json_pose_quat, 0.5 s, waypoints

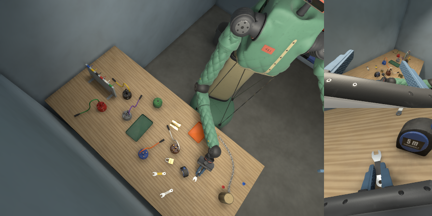R 889 -150 815, 75 -21 -63, -27 -96 0, 13. L 842 265 1395, 28 -96 -7, -96 -27 -6, 110. Camera 1075 -486 2239, -38 -4 -93, -30 95 8
{"right": {"position": [0.889, -0.150, 0.815], "rotation": [0.059, 0.894, -0.121, 0.428], "gripper": 0.013}, "left": {"position": [0.842, 0.265, 1.395], "rotation": [0.392, 0.570, -0.458, 0.558], "gripper": 0.110}}

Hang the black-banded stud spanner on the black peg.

{"right": {"position": [0.890, -0.153, 0.837], "rotation": [0.059, 0.895, -0.121, 0.425], "gripper": 0.000}, "left": {"position": [0.843, 0.265, 1.395]}}
